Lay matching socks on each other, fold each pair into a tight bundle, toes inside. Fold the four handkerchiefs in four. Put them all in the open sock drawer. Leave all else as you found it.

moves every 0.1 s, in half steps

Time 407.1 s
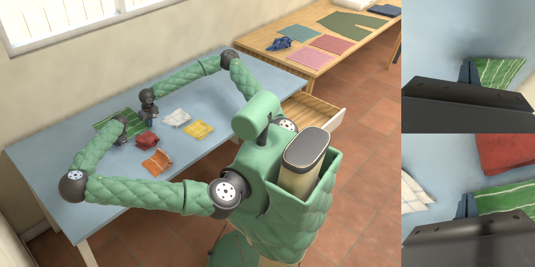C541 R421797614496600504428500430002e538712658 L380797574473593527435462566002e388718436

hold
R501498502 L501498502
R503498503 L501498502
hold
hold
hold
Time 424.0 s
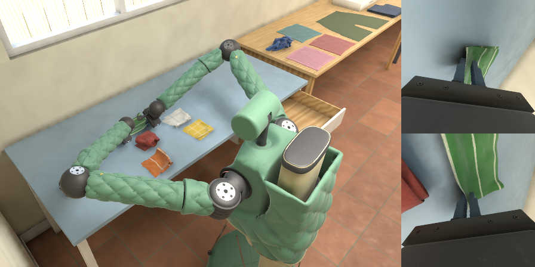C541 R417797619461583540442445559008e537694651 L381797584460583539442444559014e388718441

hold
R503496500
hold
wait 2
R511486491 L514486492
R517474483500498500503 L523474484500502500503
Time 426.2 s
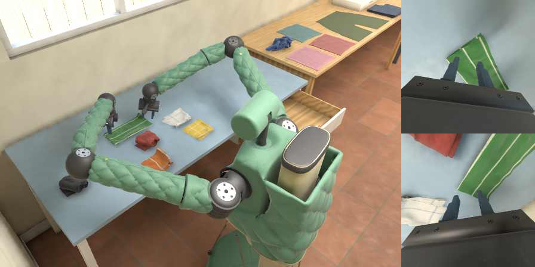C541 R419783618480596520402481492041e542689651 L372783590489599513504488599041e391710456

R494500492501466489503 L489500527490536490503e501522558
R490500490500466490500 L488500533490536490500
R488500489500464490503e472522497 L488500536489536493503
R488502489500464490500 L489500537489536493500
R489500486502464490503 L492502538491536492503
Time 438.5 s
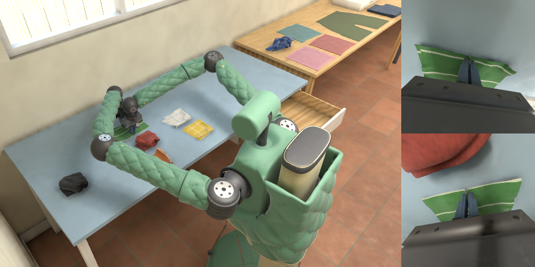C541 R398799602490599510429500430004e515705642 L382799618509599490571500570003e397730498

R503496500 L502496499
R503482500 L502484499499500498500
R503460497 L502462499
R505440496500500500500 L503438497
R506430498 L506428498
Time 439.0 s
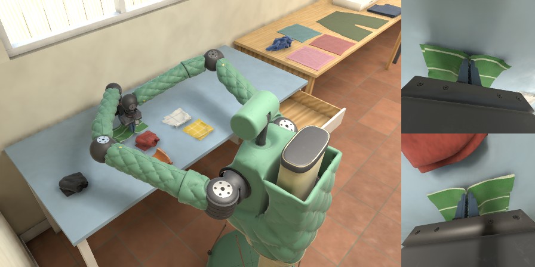C541 R398795602490599510429500430004e517702642 L381795618510599490571500570003e397730497

R504430499e498482491 L503430497
R500434500 L502434499
R499436498 L500436500
R492438493 L493438495e511482520
R484440487 L484440487e509478511
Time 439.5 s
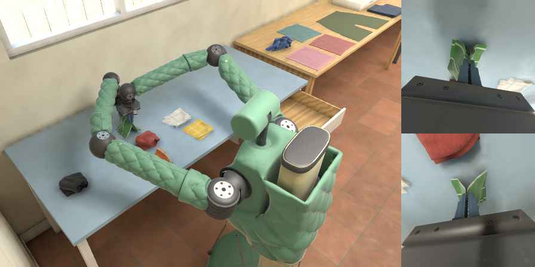C541 R397776601490599510429500430004e519695640 L381776618510599490571500570003e398723497

R473450476 L473450476
R462460469 L462460469
R462474469 L461472470
R471482477 L471482477
R484490487500500500500 L487490487
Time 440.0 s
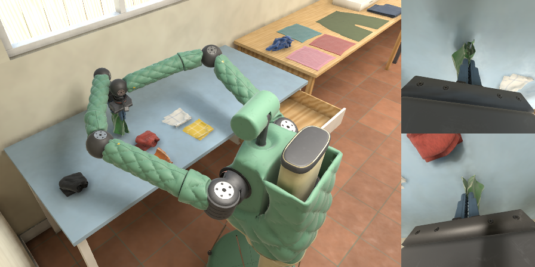C541 R389768595491599510429500430004e512693633 L373768611510599490571500570003e397719493

hold
L503496500
hold
hold
hold
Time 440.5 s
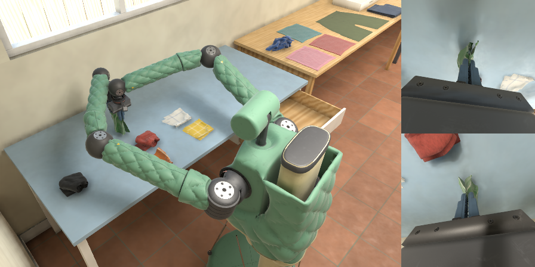C541 R388767595491599510429500430004e511693633 L372767611510599490571500570003e397719492

hold
hold
hold
hold
R503496500
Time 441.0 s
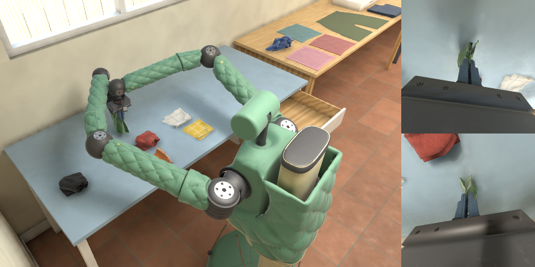C541 R388767594491599510429500430004e511693633 L372767611510599490571500570003e397719492

hold
hold
hold
hold
hold
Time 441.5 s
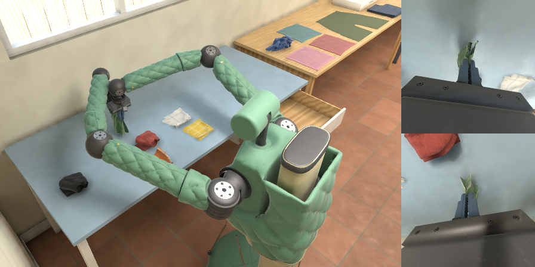C541 R388767595491599510429500430004e511693633 L372767611510599490571500570003e397719492

hold
hold
hold
hold
hold
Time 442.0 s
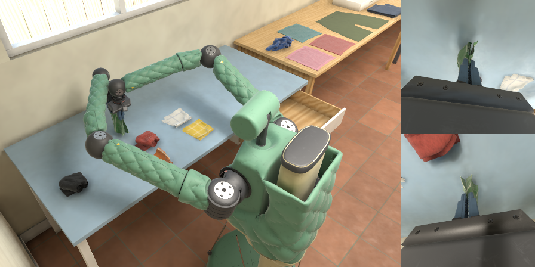C541 R388767595491599510429500430004e511693633 L372767611510599490571500570003e397719492

hold
R511502507 L511502507
R518510513 L517510515
R530518525e509518518 L529518526e511518542
R535522531e517518525 L534522532498500501500e516518549
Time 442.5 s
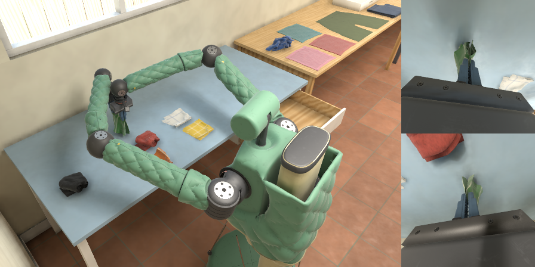C541 R391770597491599510429500430004e514693635 L374770613510599490571500570003e397720495

R539522535495500504500e527524537 L537522537495500504500e522518556
R539522535492500506500 L536522535493500508500e523516564
R539520535491500508500 L539520535492500509500e526514564
R538520534490500510500 L538520534490500510500e530512566
R536520532489500512500 L536520532489500512500
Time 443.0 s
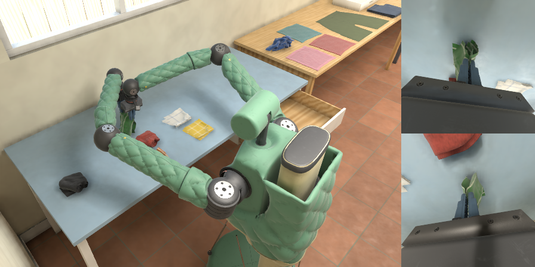C541 R400776606485599504429492430004e526697646 L384776623504599484571508570003e402720505

R536522532486500514500 L536522532487500516500
R536522532484500515500 L535522534487502516500
R535522531486500514500 L534522532486500514500
R532520530484500515500 L534522529484500515500
R533520528481500518500 L533522528482500519500e554514583
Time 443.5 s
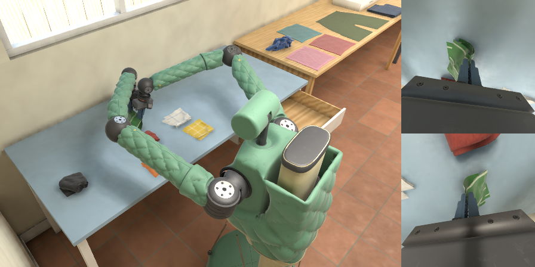C541 R409782615472596492431474432004e543706659 L393783631492595471569526568003e411721520

R534522529481500518500 L530522527481500521500e559516583
R531520529481500518500 L531520529482500519500e561522585
R530522527481500518500 L533522528482500519500
R530524527481500518500e559560532 L530522527482502519500
R533524528479500519500e566566531 L530526527479502519500
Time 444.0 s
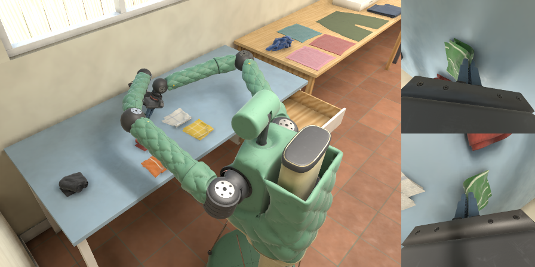C541 R416788622458588478437454438004e561720669 L400788638477587457563547562003e424723537

R533522528481500521500 L530524527479500519500
R533522528482500519500 L533524528482500519500
R530522525483500517500 L531522526484500518500
R523518520486500514500 L523518520487500516500
R517512515489500512500 L517512512490502510500
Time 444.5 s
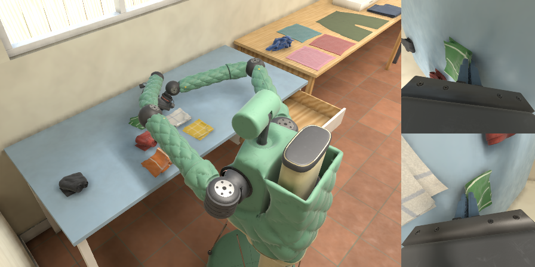C541 R424795630444575464446435447004e578734675 L408795646464574444554566553003e440730553

R508504504 L508504504
L504500499500500503500
hold
L499498496500500500500
R502498499
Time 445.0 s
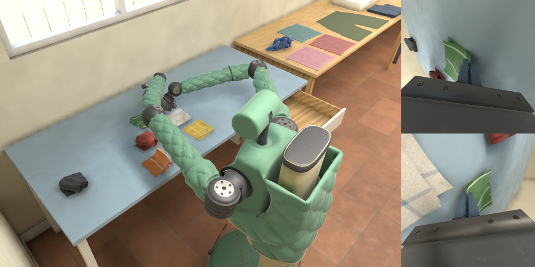C541 R426796631442572462448431449004e581737675 L409796648461571442551569551003e442732555

hold
hold
L498492494500500500513
L495490491
hold
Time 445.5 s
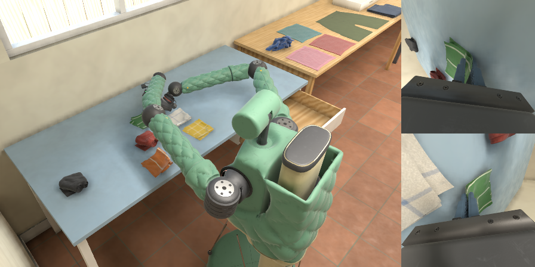C541 R426796632442572462448431450004e581737675 L409796648461571441551570550016e442732555

hold
L502496496
hold
hold
hold
L486496511506504501500
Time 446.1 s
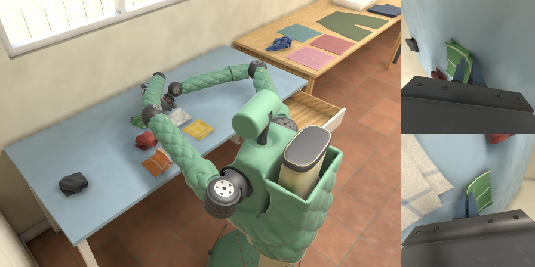C541 R426796632442572462448431450004e581737675 L408795648461571442552569550016e442731554

L471494528512506498507
L459482538519508495500e537526527
L455466534527508491514e519508511
L457442520533508486500e490482490
L463430502533508481506e466470468
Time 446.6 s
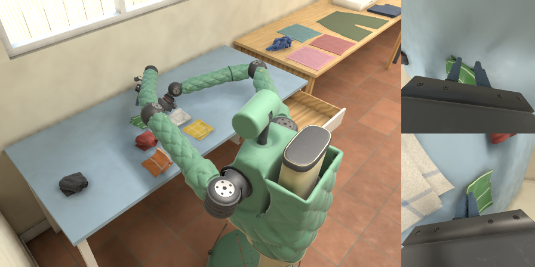C541 R426797632442572462448431450004e581737675 L398788656464584460560554559036e441729553

L464420478529504479500
L467430452525502480504
L463440435521500481500
L457448424517500483504
L453452420514498486500e436486418
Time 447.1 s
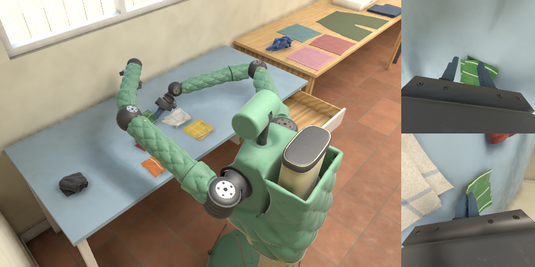C541 R426796632442572462448431450004e581737675 L388772643478595479568531567044e420715530

L455456418512500486503e446488420
L455458416512500486500e447494422
L453462412513500487505e446504417
L453470410511498488500e451510416
L453476407510500490505e456510417
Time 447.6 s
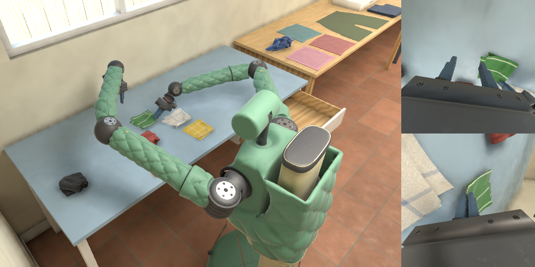C541 R426796631442572462448431449004e581737675 L375763621488599489570516569057e404711504

L459482407508500491500e462510420
L462482402507500492505e463512416
L469484401505500493500e469510417
L470486399503500495504e473510416
L473488396503500495500e476510416
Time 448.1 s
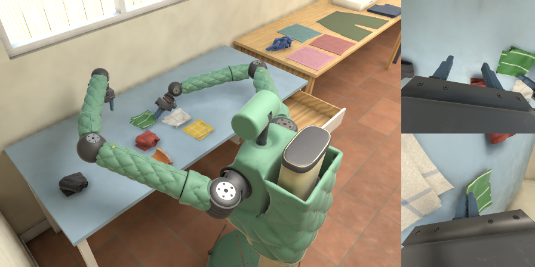C541 R426796631442572462448431450004e581737675 L366760597494600494571508570066e394710477

L474488395503500495504e479514414
L474488395e484514413
L477490395503498497505e486514416
L477490395505498496500e489516414
L477492395503500495505e492520414
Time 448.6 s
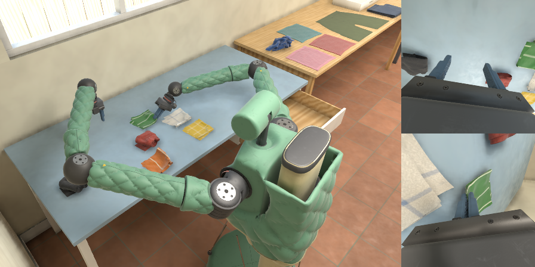C541 R426796631442572462448431450004e581738675 L359758570497600497571504570080e390711450

L476494394503500495500e495522417
L480494398503500495505e498520422
L477498395e501522422
L477500398502500499505e503520428
L474504395e507522425
